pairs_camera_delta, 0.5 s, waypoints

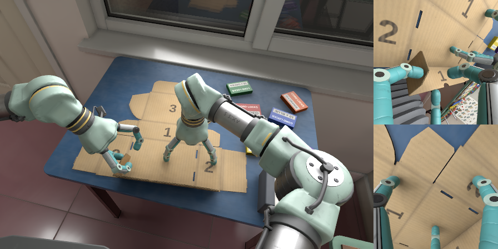R 12 72 694, -2 58 81, -6 81 -58, 142, tips 0 -78 146, 69 40 146, -69 39 146. L -149 88 603, 53 59 62, 62 -76 19, 46, tips 0 31 133, 28 -16 133, -27 -16 133. Base. Camera 620, 2 -58 -81

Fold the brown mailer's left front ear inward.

R: position x=+2 y=+9 z=+9 rotation rx=+0.2 ry=+0.5 rz=-0.2 grip=-3 thumb thumb_x=+0 thumb_y=+1 thumb_z=+1 index index_x=-1 index_y=-1 index_z=+1 middle middle_x=+3 middle_y=+0 middle_z=+1 | L: position x=+34 y=+63 z=-25 rotation rx=+10.5 ry=+13.9 rz=+14.6 grip=-2 thumb thumb_x=+0 thumb_y=+1 thumb_z=+1 index index_x=-1 index_y=+1 index_z=-1 middle middle_x=+0 middle_y=+0 middle_z=+0 | base forward=+0 left=+0 turn_left=+0.0
